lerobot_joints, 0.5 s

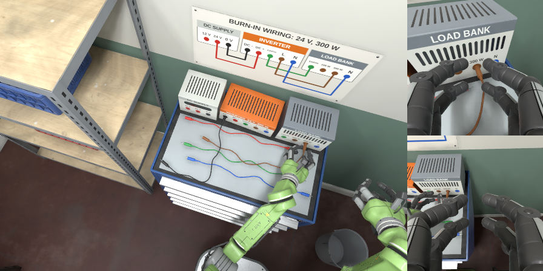R joints -2 -23 90 94 57 -146 149, 508 -191 317, 76 0 -65, 0 -100 0, 18, tips 18 -17 146, 18 17 147, -18 17 146, -18 -17 147. L joints -26 -8 38 88 4 -62 115, 643 -32 104, 88 -25 -41, -29 -95 -5, 18, tips 19 17 147, 18 -17 147, -18 -17 147, -18 17 147. Torso joints 764. Base. Camera 212 237 1141, 35 10 -93, 30 -95 1
{"right_j1.pos": -1.9, "right_j2.pos": -23.1, "right_j3.pos": 90.2, "right_j4.pos": 94.3, "right_j5.pos": 56.5, "right_j6.pos": -145.5, "right_j7.pos": 148.6, "right_grip.pos": 14, "right_thumb_x.pos": 18.4, "right_thumb_y.pos": -16.7, "right_thumb_z.pos": 146.3, "right_index_x.pos": 18.4, "right_index_y.pos": 17.1, "right_index_z.pos": 146.8, "right_middle_x.pos": -18.4, "right_middle_y.pos": 16.8, "right_middle_z.pos": 146.5, "right_ring_x.pos": -18.4, "right_ring_y.pos": -16.9, "right_ring_z.pos": 146.5, "left_j1.pos": -26.2, "left_j2.pos": -7.7, "left_j3.pos": 37.9, "left_j4.pos": 87.7, "left_j5.pos": 4.4, "left_j6.pos": -61.8, "left_j7.pos": 115.1, "left_grip.pos": 14, "left_thumb_x.pos": 18.8, "left_thumb_y.pos": 17.0, "left_thumb_z.pos": 147.0, "left_index_x.pos": 18.4, "left_index_y.pos": -16.8, "left_index_z.pos": 146.5, "left_middle_x.pos": -18.4, "left_middle_y.pos": -16.8, "left_middle_z.pos": 146.9, "left_ring_x.pos": -18.4, "left_ring_y.pos": 17.3, "left_ring_z.pos": 146.8, "t1.pos": 763.9, "forward.pos": 0.0, "left.pos": 0.0, "turn_left.pos": 0.0}

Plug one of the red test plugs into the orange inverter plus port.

{"right_j1.pos": -1.9, "right_j2.pos": -23.2, "right_j3.pos": 91.2, "right_j4.pos": 93.3, "right_j5.pos": 56.3, "right_j6.pos": -145.4, "right_j7.pos": 148.6, "right_grip.pos": 14, "right_thumb_x.pos": 18.4, "right_thumb_y.pos": -16.6, "right_thumb_z.pos": 146.2, "right_index_x.pos": 18.4, "right_index_y.pos": 17.2, "right_index_z.pos": 146.9, "right_middle_x.pos": -18.4, "right_middle_y.pos": 16.6, "right_middle_z.pos": 147.1, "right_ring_x.pos": -18.4, "right_ring_y.pos": -16.7, "right_ring_z.pos": 147.1, "left_j1.pos": -5.6, "left_j2.pos": -2.7, "left_j3.pos": 35.6, "left_j4.pos": 82.1, "left_j5.pos": 59.4, "left_j6.pos": -71.6, "left_j7.pos": 61.6, "left_grip.pos": 14, "left_thumb_x.pos": 18.8, "left_thumb_y.pos": 17.1, "left_thumb_z.pos": 147.0, "left_index_x.pos": 18.4, "left_index_y.pos": -16.7, "left_index_z.pos": 146.5, "left_middle_x.pos": -18.4, "left_middle_y.pos": -16.5, "left_middle_z.pos": 146.9, "left_ring_x.pos": -18.4, "left_ring_y.pos": 16.6, "left_ring_z.pos": 146.9, "t1.pos": 761.5, "forward.pos": 0.0, "left.pos": 0.1, "turn_left.pos": 0.0}
